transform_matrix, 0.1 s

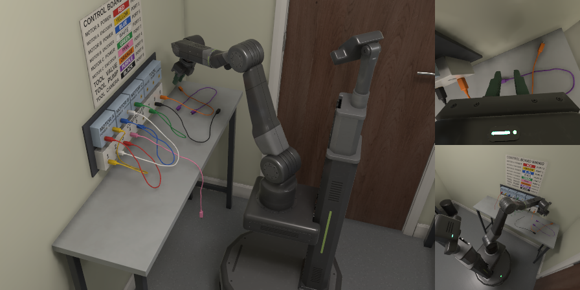R 612 -356 134, 41 -14 -90, -33 -94 -1, 25. Base. Camera -84 1382 1177, 22 -77 -60, -96 -29 1
matrix: 0.850 -0.327 0.413 0.612 -0.298 -0.945 -0.135 -0.356 0.434 -0.008 -0.901 0.134; gripper: 0.025
base: 0.000 0.000 0.000

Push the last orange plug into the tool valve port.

matrix: 0.775 -0.483 0.408 0.614 -0.428 -0.875 -0.224 -0.412 0.465 -0.001 -0.885 0.113
